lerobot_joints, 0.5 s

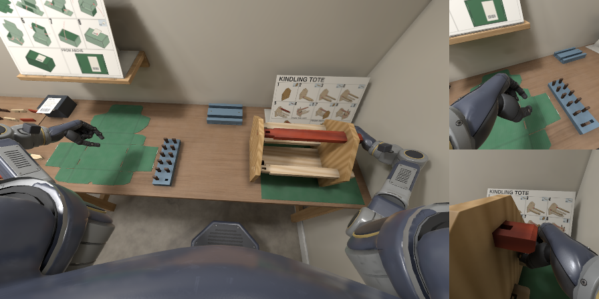R joints 65 39 -27 47 83 -74 -47, 526 -450 1008, 26 62 -74, 96 -7 28, 0, tips 15 38 124, 16 57 125, 7 45 63, -10 43 56, -22 42 51. L joints 76 45 -25 62 65 -97 -34, 415 514 1071, 0 -50 -87, -100 0 0, 9, tips 15 -30 125, 15 -63 126, 6 -44 75, -10 -40 66, -22 -39 60. Torso joints 760. Base. Head 4 60. Camera 100 4 1604, 50 3 -87, 6 -100 0
{"right_j1.pos": 64.8, "right_j2.pos": 39.3, "right_j3.pos": -27.3, "right_j4.pos": 47.2, "right_j5.pos": 82.6, "right_j6.pos": -73.7, "right_j7.pos": -47.1, "right_grip.pos": 0, "right_thumb_x.pos": 15.1, "right_thumb_y.pos": 38.4, "right_thumb_z.pos": 123.7, "right_index_x.pos": 16.0, "right_index_y.pos": 56.5, "right_index_z.pos": 125.1, "right_middle_x.pos": 6.5, "right_middle_y.pos": 45.3, "right_middle_z.pos": 62.6, "right_ring_x.pos": -10.5, "right_ring_y.pos": 43.2, "right_ring_z.pos": 55.8, "right_little_x.pos": -22.0, "right_little_y.pos": 42.0, "right_little_z.pos": 51.1, "left_j1.pos": 75.6, "left_j2.pos": 44.9, "left_j3.pos": -25.0, "left_j4.pos": 62.2, "left_j5.pos": 64.5, "left_j6.pos": -96.8, "left_j7.pos": -34.1, "left_grip.pos": 9, "left_thumb_x.pos": 15.0, "left_thumb_y.pos": -30.0, "left_thumb_z.pos": 124.6, "left_index_x.pos": 15.4, "left_index_y.pos": -63.3, "left_index_z.pos": 125.7, "left_middle_x.pos": 6.2, "left_middle_y.pos": -43.6, "left_middle_z.pos": 74.8, "left_ring_x.pos": -9.8, "left_ring_y.pos": -39.9, "left_ring_z.pos": 66.4, "left_little_x.pos": -21.5, "left_little_y.pos": -39.1, "left_little_z.pos": 60.2, "t1.pos": 759.8, "forward.pos": 0.0, "left.pos": 0.0, "turn_left.pos": 0.0, "pan.pos": 3.5, "tilt.pos": 60.1}

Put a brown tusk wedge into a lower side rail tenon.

{"right_j1.pos": 64.0, "right_j2.pos": 41.0, "right_j3.pos": -30.1, "right_j4.pos": 46.5, "right_j5.pos": 81.6, "right_j6.pos": -71.6, "right_j7.pos": -43.5, "right_grip.pos": 0, "right_thumb_x.pos": 18.0, "right_thumb_y.pos": 47.7, "right_thumb_z.pos": 120.8, "right_index_x.pos": 18.0, "right_index_y.pos": 46.5, "right_index_z.pos": 121.3, "right_middle_x.pos": 6.5, "right_middle_y.pos": 45.3, "right_middle_z.pos": 62.5, "right_ring_x.pos": -10.2, "right_ring_y.pos": 42.7, "right_ring_z.pos": 55.9, "right_little_x.pos": -21.3, "right_little_y.pos": 41.2, "right_little_z.pos": 51.1, "left_j1.pos": 75.6, "left_j2.pos": 45.0, "left_j3.pos": -25.0, "left_j4.pos": 62.1, "left_j5.pos": 64.5, "left_j6.pos": -96.8, "left_j7.pos": -34.0, "left_grip.pos": 9, "left_thumb_x.pos": 15.0, "left_thumb_y.pos": -30.1, "left_thumb_z.pos": 124.6, "left_index_x.pos": 15.2, "left_index_y.pos": -63.7, "left_index_z.pos": 125.7, "left_middle_x.pos": 6.1, "left_middle_y.pos": -43.5, "left_middle_z.pos": 75.2, "left_ring_x.pos": -9.8, "left_ring_y.pos": -39.9, "left_ring_z.pos": 66.5, "left_little_x.pos": -21.3, "left_little_y.pos": -39.2, "left_little_z.pos": 60.2, "t1.pos": 759.5, "forward.pos": -0.1, "left.pos": 0.1, "turn_left.pos": 0.0, "pan.pos": 3.3, "tilt.pos": 60.0}
